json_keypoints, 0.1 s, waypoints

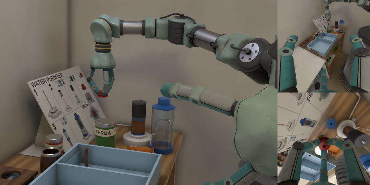R 260 -749 211, 0 0 -100, -77 64 0, 22, tips 0 -18 145, 17 9 146, -16 10 146. L 468 69 355, -13 -95 -28, -94 3 34, 142, tips 0 82 147, 71 -41 147, -71 -41 147. Base. Camera 781 390 498, -50 -84 -22, -86 50 4
{"right": {"points": [259.9, -749.9, 331.4, 275.7, -762.8, 211.3, 243.4, -736.2, 211.5], "thumb": [0.0, -18.3, 145.0], "index": [17.5, 8.9, 145.5], "middle": [-16.0, 9.7, 145.6]}, "left": {"points": [483.8, 183.6, 388.4, 392.1, 71.7, 382.3, 544.7, 67.0, 327.8], "thumb": [0.0, 82.0, 146.6], "index": [71.1, -41.0, 146.5], "middle": [-71.1, -41.0, 146.5]}, "base": [0.0, 0.0, 0.000]}

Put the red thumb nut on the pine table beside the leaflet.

{"right": {"points": [267.9, -751.8, 236.9, 271.7, -764.1, 116.8, 262.9, -738.2, 117.0], "thumb": [0.0, 2.8, 133.9], "index": [-12.5, -5.1, 125.5], "middle": [11.0, -7.3, 125.6]}, "left": {"points": [483.5, 184.6, 388.2, 391.8, 72.6, 382.1, 544.5, 67.9, 327.8]}, "base": [0.0, 0.1, 0.001]}
